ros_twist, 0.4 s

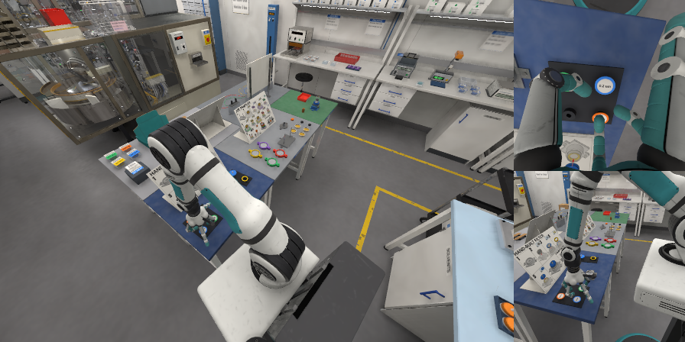R 479 84 76, 0 -1 -100, 59 81 -1, 47, tips 0 -31 133, 113 -37 129, 18 25 132, -19 25 133, -113 -37 129. Base. Camera -1 135 962, 47 -45 -76, -69 -73 0

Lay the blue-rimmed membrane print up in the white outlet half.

twist: {linear: {x: -0.005, y: 0.027, z: 0.000}, angular: {x: 0.00, y: 0.00, z: 0.00}}
gripper: {position: 0.047}
thumb: {thumb_x: 0.000, thumb_y: 0.000, thumb_z: 0.000}
index: {index_x: 0.000, index_y: 0.000, index_z: 0.000}
middle: {middle_x: 0.000, middle_y: 0.000, middle_z: 0.000}
ring: {ring_x: 0.000, ring_y: 0.000, ring_z: 0.000}
little: {little_x: 0.000, little_y: 0.000, little_z: 0.000}
cmd_vel: {linear: {x: 0.000, y: 0.000}, angular: {z: 0.000}}
